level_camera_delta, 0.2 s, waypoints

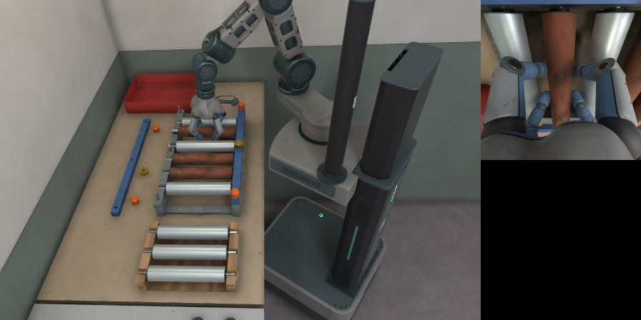R -162 868 1014, -7 100 0, -74 -5 -67, 55, tips 0 -38 156, 35 0 157, 0 36 156, -38 0 157. Base. Camera 933, -4 71 71, 100 5 0

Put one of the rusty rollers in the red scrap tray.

R495489499500500507485t500521492i465500483m500466483r535500483 B500500500
